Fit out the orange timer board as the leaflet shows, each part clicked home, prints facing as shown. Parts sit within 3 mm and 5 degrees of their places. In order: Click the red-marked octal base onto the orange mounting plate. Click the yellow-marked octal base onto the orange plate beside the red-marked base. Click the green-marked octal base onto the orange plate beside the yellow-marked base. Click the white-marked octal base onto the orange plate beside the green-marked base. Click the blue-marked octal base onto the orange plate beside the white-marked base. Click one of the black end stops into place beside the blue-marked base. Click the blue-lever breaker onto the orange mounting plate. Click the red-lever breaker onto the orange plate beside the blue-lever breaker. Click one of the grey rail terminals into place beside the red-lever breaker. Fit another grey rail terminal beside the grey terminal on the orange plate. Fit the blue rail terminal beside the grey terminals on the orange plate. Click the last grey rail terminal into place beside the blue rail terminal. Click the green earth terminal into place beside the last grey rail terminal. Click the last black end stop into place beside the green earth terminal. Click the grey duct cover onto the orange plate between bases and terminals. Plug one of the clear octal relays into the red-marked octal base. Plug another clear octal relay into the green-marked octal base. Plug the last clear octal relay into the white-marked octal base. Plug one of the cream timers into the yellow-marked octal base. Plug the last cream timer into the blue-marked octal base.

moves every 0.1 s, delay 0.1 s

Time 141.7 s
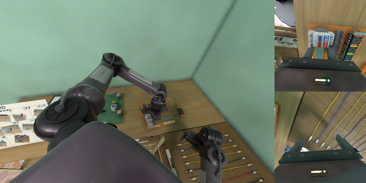C548 R587666279500600500572500431110e547627199 L535662327500600500480500598043e471558344 E543548

L489461508500506500500
L475473517500511500500
L463489525500515501500e463488498
L457498528500517501500
L457500528500517500500
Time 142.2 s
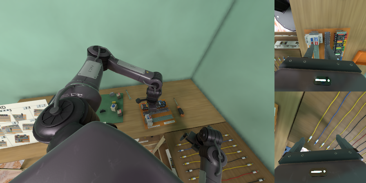C548 R587666279500600500572500431110e547627199 L520650338500600500503500600043e453551344 E543548

L457500528500517500500
L457499528500517500500
L458499527501517500500
L458499527501518501500
L458499528500518501500
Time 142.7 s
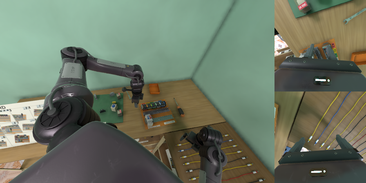C548 R587666279500600500572500431110e547627199 L499650352501600500531500595043e432551337 E543548

L457499528500517500500
L457499528501517500500
L458499528501517500500
L458499528500517500500
L458499527500517501500
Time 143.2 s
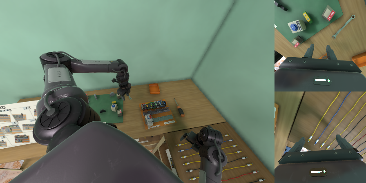C548 R587666279500600500572500431110e547627199 L474650370501600499563500578043e420553329 E543548

L458499527501518501500
L457499528501518500500
L457500528500517500500
L459501526500516500500
L468505521501514500500
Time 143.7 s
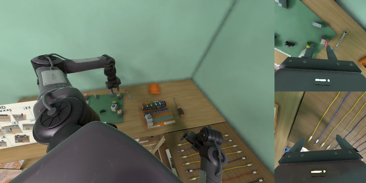C548 R587666279500600500572500431110e547627199 L453651385500600499583500556043e417553327 E543548

L478509515501511500500
L488509507501507501500
L496507501501504501500
L499504498
L500501498
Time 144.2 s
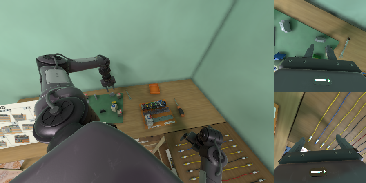C548 R587666278500600500572500431110e547627199 L444655391500600500590500543043e419554328 E543548

hold
hold
L500508499
L501518499
L500523499
